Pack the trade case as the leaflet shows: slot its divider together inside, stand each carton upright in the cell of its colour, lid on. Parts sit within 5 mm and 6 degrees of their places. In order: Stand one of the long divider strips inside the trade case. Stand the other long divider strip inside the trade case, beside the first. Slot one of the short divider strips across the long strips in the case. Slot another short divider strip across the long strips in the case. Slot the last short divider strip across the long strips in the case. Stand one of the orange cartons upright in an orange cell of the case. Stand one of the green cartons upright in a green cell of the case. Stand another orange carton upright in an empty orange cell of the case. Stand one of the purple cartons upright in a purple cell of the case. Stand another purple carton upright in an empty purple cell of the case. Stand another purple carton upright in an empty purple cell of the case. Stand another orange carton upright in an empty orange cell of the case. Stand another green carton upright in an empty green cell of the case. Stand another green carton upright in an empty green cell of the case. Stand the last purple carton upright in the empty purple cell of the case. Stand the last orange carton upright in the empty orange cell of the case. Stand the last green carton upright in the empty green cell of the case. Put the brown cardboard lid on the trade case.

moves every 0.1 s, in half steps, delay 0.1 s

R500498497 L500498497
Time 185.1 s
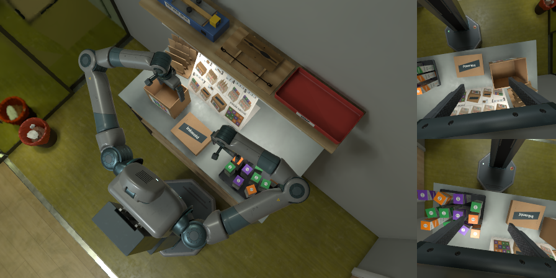C573 R501864341500600500426500568128e567808288 L438842412500600500426500568128e358796428

R506492491
R517484482
R538472464
R560464444
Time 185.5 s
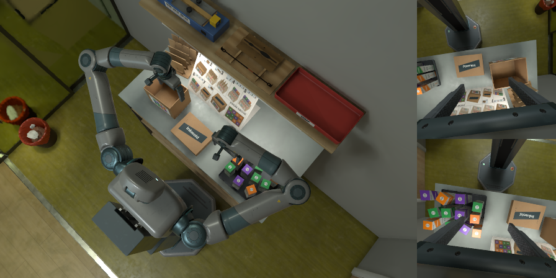C573 R503862339500600499426500568128e567808287 L438842412500600499426500568128e358796428

R580466426
R592474417e533504372
R599484412
R600492411e518504355
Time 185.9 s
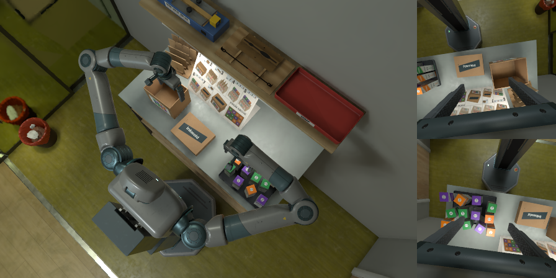C573 R518857327500600500426500568128e573808269 L438842412500600499426500568128e358796428

R600498411e510504349
R599500412e502512358
R599508412e495526368 L498498497
R597520413e490536374
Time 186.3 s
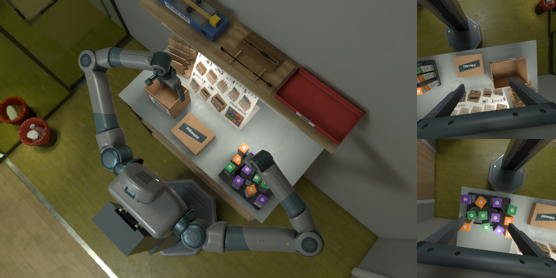C573 R536856311499600500426499567128e575809241 L438841412500600500426500568128e358796428

R589536419
R576552432
R554556452
R529552473
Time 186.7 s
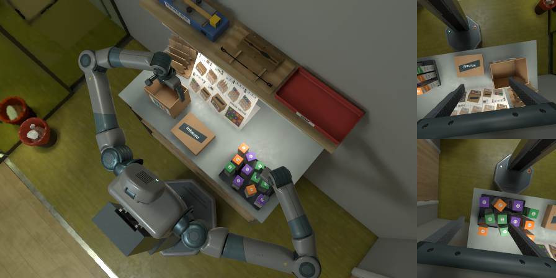C573 R552864297499600500426499568128e573816219 L439841412500600500426500568128e358796428

R512534489
R502518496
hold
hold
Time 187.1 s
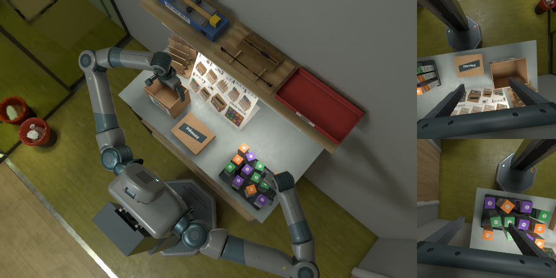C573 R555870295499600500426500568128e571820214 L439842412500600500426500568128e358796428

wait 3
R496496498
hold
R496496498
hold
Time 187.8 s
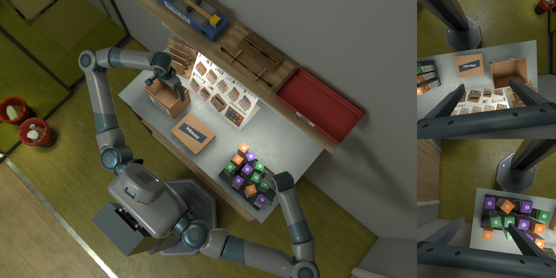C573 R555870295500600500426500568128e571820213 L439841412500600500426500568128e358796428

hold
hold
B500505500
B500513500
B499522500
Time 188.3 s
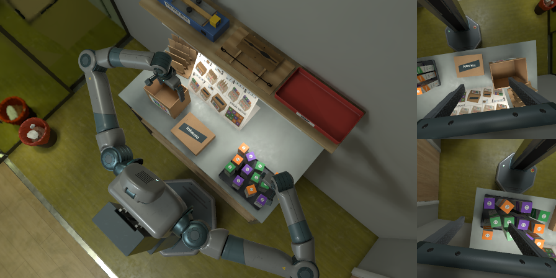C573 R554870295499600500426500568128e571820214 L438841412500600500426500568128e357796428

B499530500
B499537500
R494496502 B499544500
B498551500
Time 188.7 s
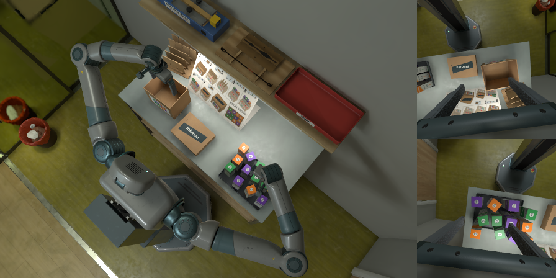C573 R543869305500600500426500568128e562820222 L427841422500600500426500567128e348796436

B498556499
B498561499
B498565500
B498567500
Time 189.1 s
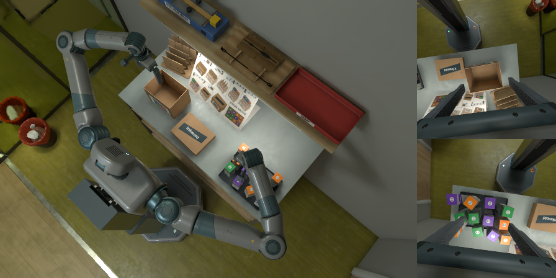C573 R524870321499600500426500568128e543820238 L408841438500600500426500568128e330796452

B498569500
B498570500
B498570500
B498568500
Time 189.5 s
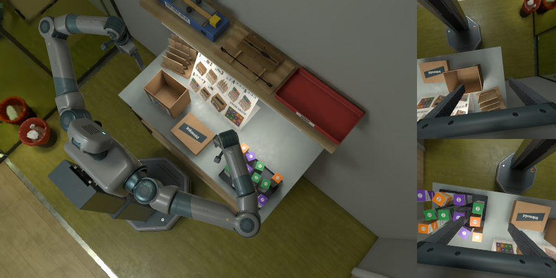C573 R501870341500600500426500568128e520820257 L385841458500600500426500568128e307796472

B498565500
B499562500
B499558500
B498553499
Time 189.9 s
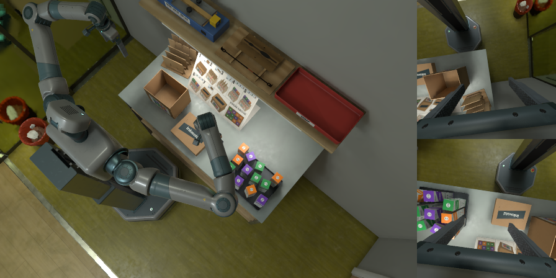C573 R479869360500600499426500568128e499820276 L363841477500600500426500568128e285796491

B498546499
B499540500
B499532500
B499524500
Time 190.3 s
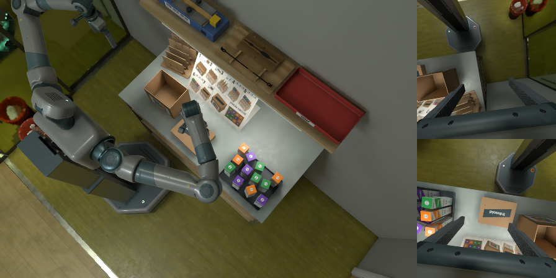C573 R464869373500600499427500568128e483820290 L348842490500600499426500568128e270796505

B500516500
B500508500
hold
hold
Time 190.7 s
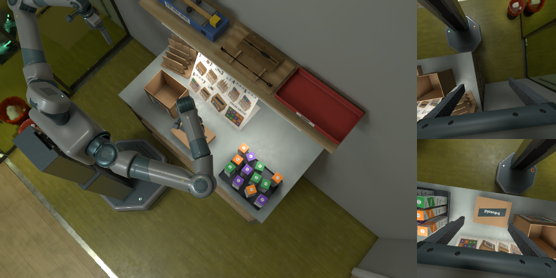C573 R460869377500600499427500568128e477820295 L344842494500600499426500568128e264796510

hold
hold
hold
hold
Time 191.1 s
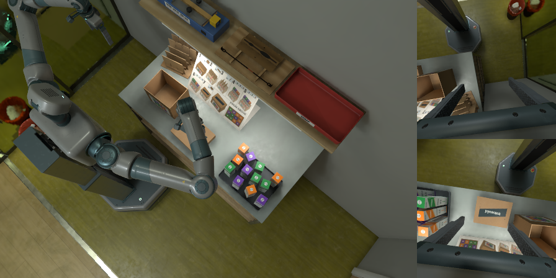C573 R461870376500600500427500568128e477820295 L345841493500600500427500568128e264796510

hold
hold
L508504497503506498500
L520512497505514496483
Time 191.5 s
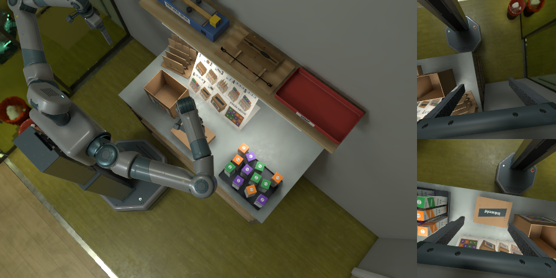C573 R460870376500600500427500568128e477820295 L345842494500600500427500568128e264796510

L543522497508526491500
L562528498510534487476
L580530499514542482500
L590528502514546479479
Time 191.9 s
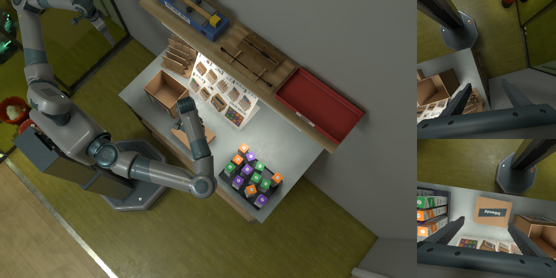C573 R460870376500600500427500568128e477820295 L353846494506600504439500579088e268797511

L594528504513548477500
L594530504510548477482
L591540503509548475500e531536511
L587552501506548475485e521544511
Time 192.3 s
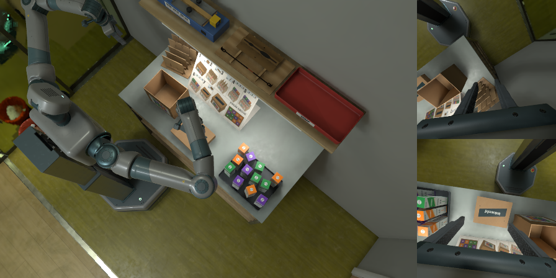C573 R460870376500600500427500568128e477820295 L371852494521597508465500594048e276801513

L579568497505548474500
L575580493503550475489
L572590492502548473500
L572598495500548474500
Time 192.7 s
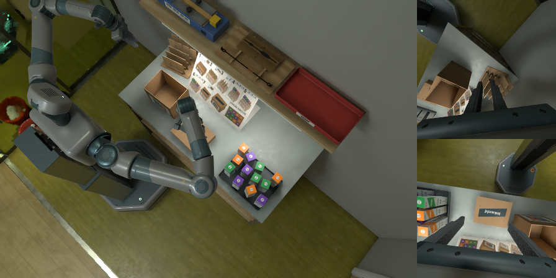C573 R460870376500600500427500568128e477820295 L386864494537593501496500600022e279811515

L573600499498546474500
L576596504497544477500e528578504
L581586513496538478500e541570501
L587576524495534481500e557562499
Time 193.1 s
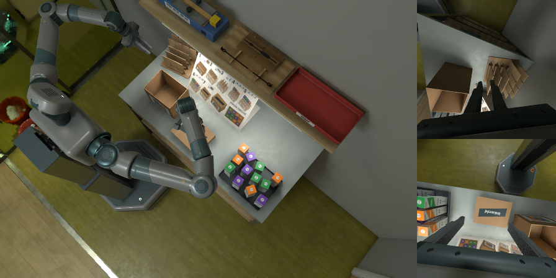C573 R460869376500600500427500568128e477820295 L400882494548587487525500597022e283825517

L592558535495528484500
L595542545495524486500
L597524554497518490500
L599512560498514491500
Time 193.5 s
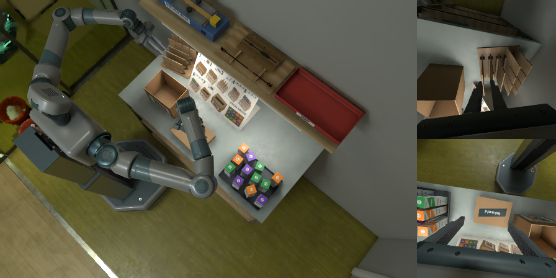C573 R460870376500600500427500568128e477820295 L417893500552582475542501591022e294835516

L600502564498510494500
L600496567499508496500e624508470
L595492568499504496500e627498465
L587490564500502497500
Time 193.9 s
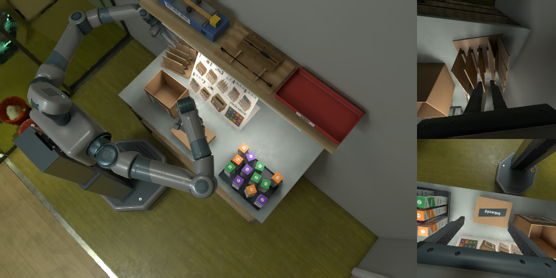C573 R460870376500600500427500568128e477820295 L435894512553579470549501587022e314840513

L565494551
L542500535
L520500520
hold
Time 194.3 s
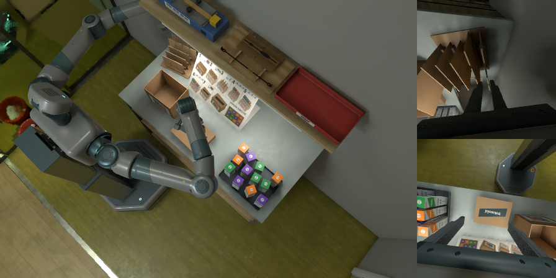C573 R461870376500600500427500568128e477820295 L447894521553579469550501587022e332839506

L497496502
hold
hold
hold
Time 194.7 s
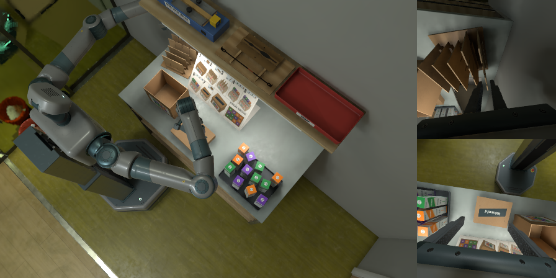C573 R460870376500600500427500568128e477820295 L448894521553579470549500587022e334839505

hold
L494496499
hold
L494496499
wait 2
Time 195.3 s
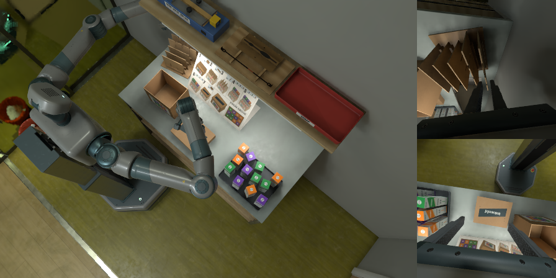C573 R460870376500600500427500568128e477820295 L447893521553579470549500587022e334839505

L494508495499500498500
L491520492
L492534493
L496540495
L498540497
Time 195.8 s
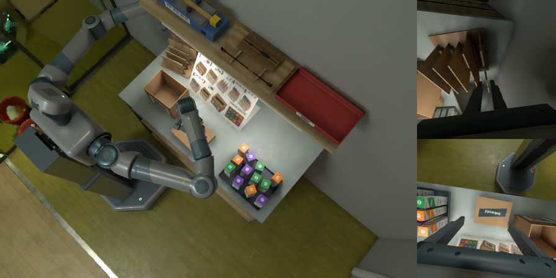C573 R461870376500600500427500568128e477820295 L447897521554579470549500587022e332841506

L498534497
L496520498
hold
L496498501
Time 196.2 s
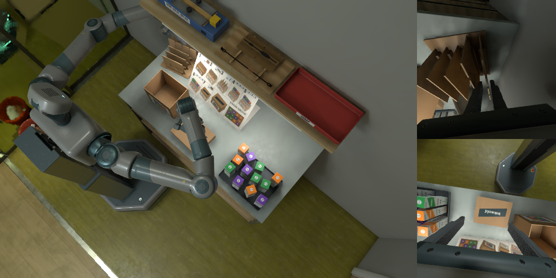C573 R461870376500600500427500568128e477820295 L447903520554579469549500587022e333845505

L496498501502502499478
hold
L496498498500500500500
hold
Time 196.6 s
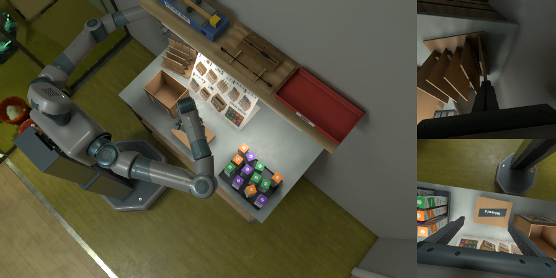C573 R460870376500600500427500568128e477820295 L447903520554579469550500587002e333845505

hold
L497498500
hold
hold
L497484500
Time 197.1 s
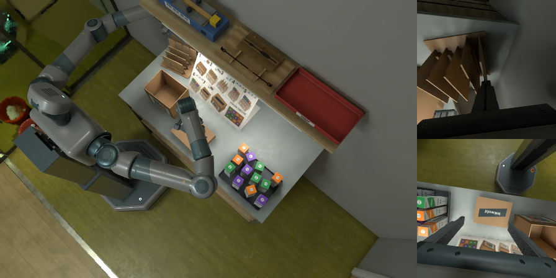C573 R461870376500600500427500568128e477820295 L447903520554579469549500587002e333845505

L496470498
L496448498e502472503
L493438500e501466504
L478444514e493468508
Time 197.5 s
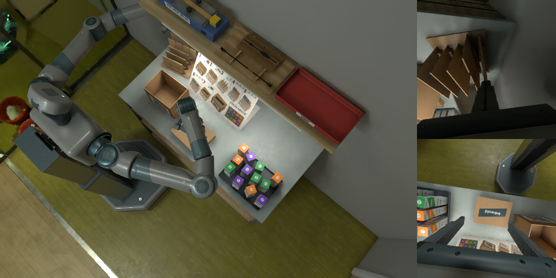C573 R461870376500600500427500568128e477820295 L447898520554579470549500587002e332843505

L457462533e481482512
L430480556e461492518
L411490571e447498520
L396496578e436500522
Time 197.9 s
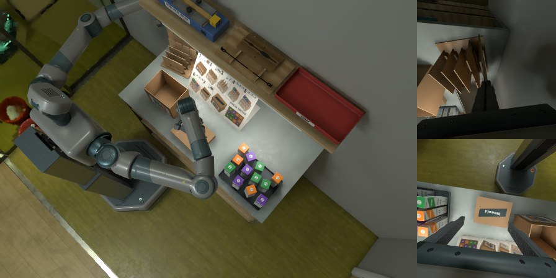C573 R461870376500600500427500568128e477820295 L439892527554579470549500587002e327839508

L390500577e437504520
L385504571e435504520
L385506563
L384510549
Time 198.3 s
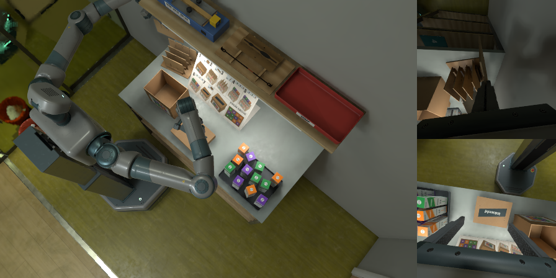C573 R460870376500600500427500568128e477820295 L419892541554579469549500587002e314839513

L386512532
L393510509
L402510484
L415506455498500501500e396502502
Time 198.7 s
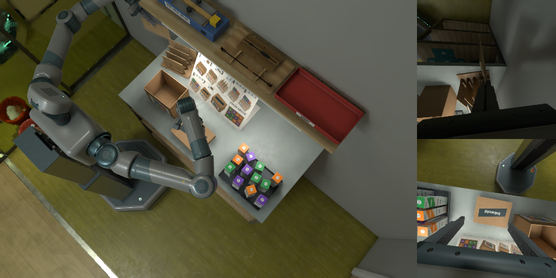C573 R460870376500600500427500568128e477820295 L399894546554579470549500587002e297841515

L425502429
L440492405
L455482389
L474468381497500500500
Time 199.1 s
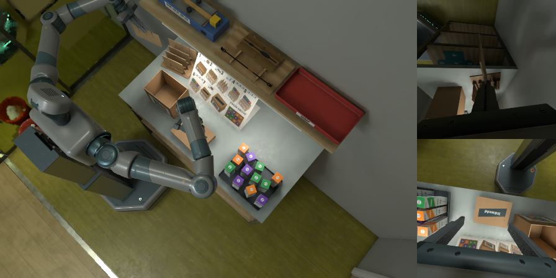C573 R460869376500600500427500568128e477820295 L386894534554579470549500587002e276841515

L490454379e459476496
L505438382
L517424388
L528416395
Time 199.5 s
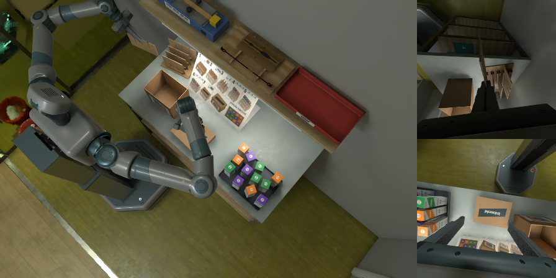C573 R460869376500600500427500568128e477820295 L385886512554579470548501588002e265837514

L534410403
L539408407498500501500
L546408409
Re501500504 L552410410e569454510
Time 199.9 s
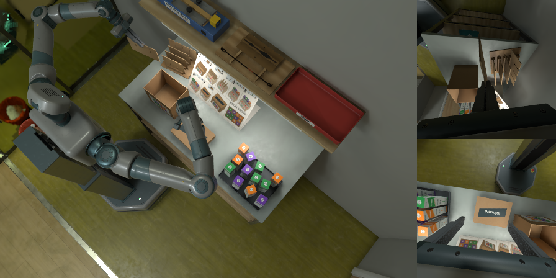C573 R460870376500600499427500568128e477820295 L391870495553579470548501588002e270831515

L556414409e576450507
L559424406e584452504
L564438403e591460500
L566456399497500500500e598464496
